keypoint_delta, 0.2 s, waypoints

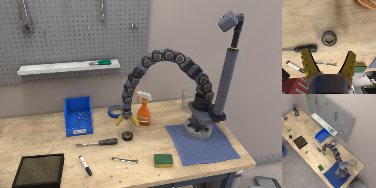R -52 873 1062, 1 100 0, 100 -1 -3, 78. Camera 972, 2 53 85, 100 -3 0

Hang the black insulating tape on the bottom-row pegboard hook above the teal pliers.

R502521500503500498494500499
